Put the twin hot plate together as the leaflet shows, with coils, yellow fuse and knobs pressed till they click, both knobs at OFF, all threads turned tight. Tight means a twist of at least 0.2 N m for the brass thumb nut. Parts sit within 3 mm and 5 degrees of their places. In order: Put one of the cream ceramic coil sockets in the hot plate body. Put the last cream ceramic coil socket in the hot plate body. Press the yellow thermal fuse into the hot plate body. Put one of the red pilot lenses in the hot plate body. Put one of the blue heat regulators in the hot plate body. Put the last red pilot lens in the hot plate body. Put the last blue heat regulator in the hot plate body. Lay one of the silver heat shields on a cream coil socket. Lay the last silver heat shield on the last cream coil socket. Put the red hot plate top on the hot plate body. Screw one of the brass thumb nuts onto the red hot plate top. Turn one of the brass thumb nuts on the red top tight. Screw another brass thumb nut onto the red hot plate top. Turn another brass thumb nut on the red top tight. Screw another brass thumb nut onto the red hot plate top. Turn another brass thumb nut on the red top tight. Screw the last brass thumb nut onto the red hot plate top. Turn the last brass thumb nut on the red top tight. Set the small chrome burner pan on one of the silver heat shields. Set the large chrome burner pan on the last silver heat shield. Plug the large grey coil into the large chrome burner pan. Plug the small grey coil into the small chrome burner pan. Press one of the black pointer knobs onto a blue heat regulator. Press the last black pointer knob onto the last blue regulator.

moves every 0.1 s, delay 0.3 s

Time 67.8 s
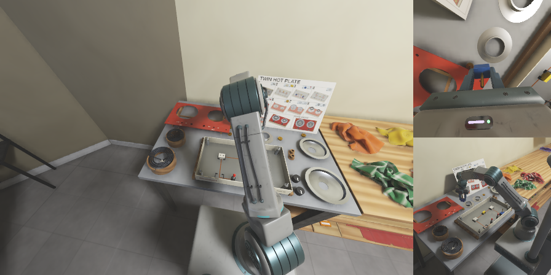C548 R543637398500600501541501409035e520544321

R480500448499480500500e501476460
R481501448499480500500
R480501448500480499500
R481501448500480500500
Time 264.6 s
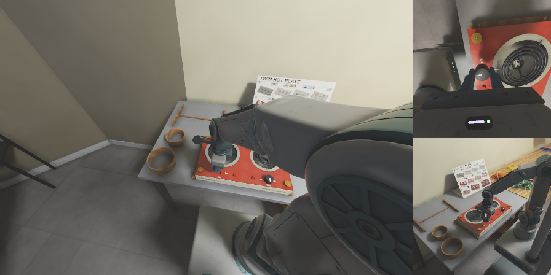C548 R513632325499600501517499599033e532518259

R500506500
R500504500
hold
hold
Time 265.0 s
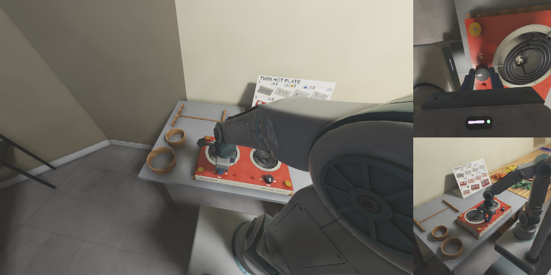C548 R515635325500600500517500599033e534518262

hold
R500503500
R500506500
R500508500
R500508500
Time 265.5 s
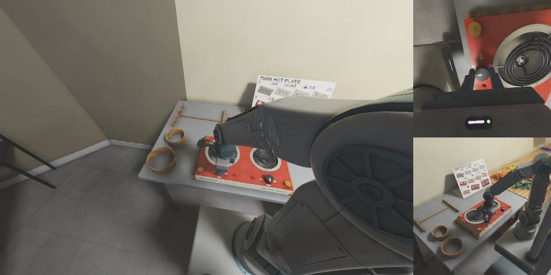C548 R515636325500600500517500599033e535518263

R499508500
R500508500
R500507501
R500508501
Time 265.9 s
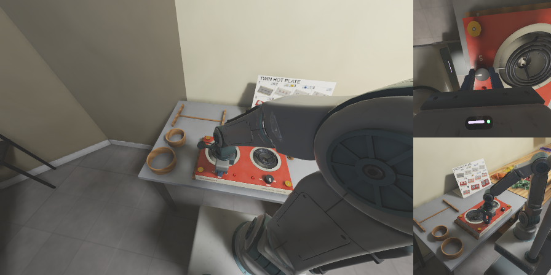C548 R515639325500600500517500599033e538518268

R500509501
hold
hold
R501504501
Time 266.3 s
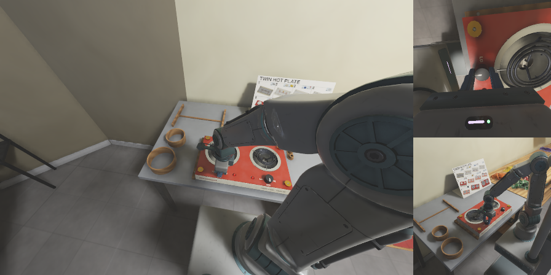C548 R514640325500600500517500599033e539519270

R501499501
R501498501
hold
hold
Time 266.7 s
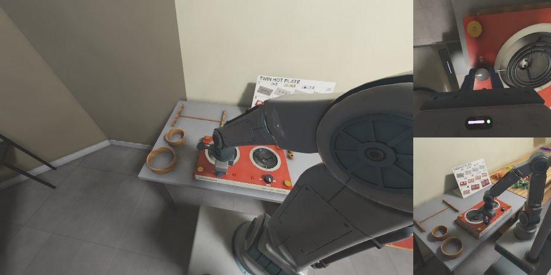C548 R515640325500600500517500599033e538518268

R500500500
hold
hold
hold
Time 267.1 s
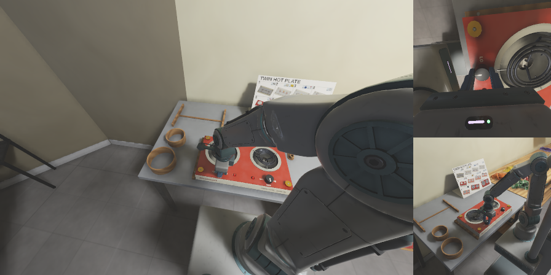C548 R515640325500600501517500599033e538518268

R500500500500500500511
hold
hold
hold
hold
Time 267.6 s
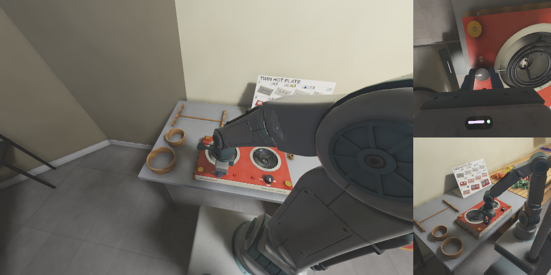C548 R515640325500600501517499599044e538518268

hold
R501487501
R502473501
R501460500
R500455500500500500540
R501452501500500500540
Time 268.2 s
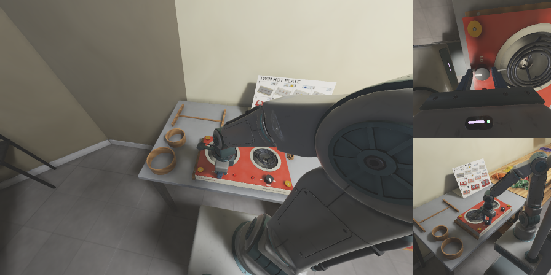C548 R515636325500600501517500599044e533518261

R501453500499500500540
R501459500499500500526
R501468500
R501482500
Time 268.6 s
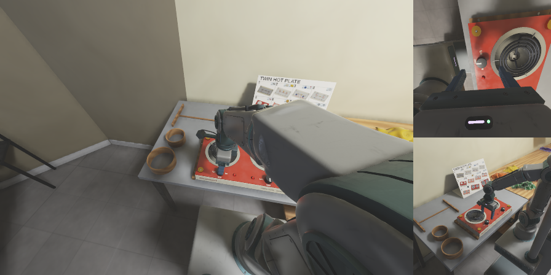C548 R515618325500600501517499598086e524520246

hold
hold
hold
hold
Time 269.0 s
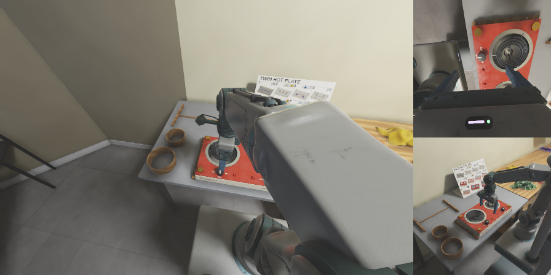C548 R515607325499600501517499599110e522521242

hold
hold
hold
hold
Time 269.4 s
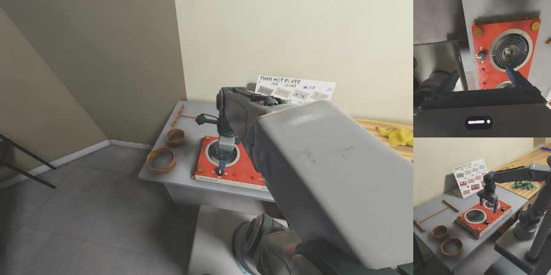C548 R515607325499600500517500599110e522521242

hold
hold
hold
hold
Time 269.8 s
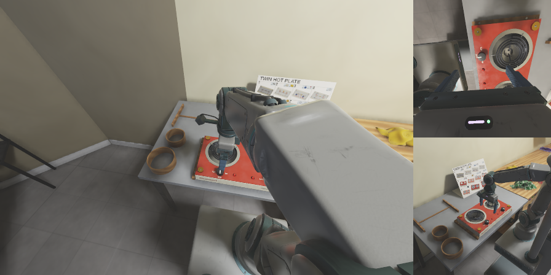C548 R515607325499600500517500599110e522521242

done
